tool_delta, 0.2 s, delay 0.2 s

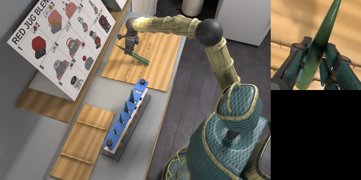R -45 1256 1058, -13 99 3, 26 0 97, 26. Base. Camera 2223, 0 86 52, 100 0 0

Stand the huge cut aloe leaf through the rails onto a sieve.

R478484467506526481499 B500500500
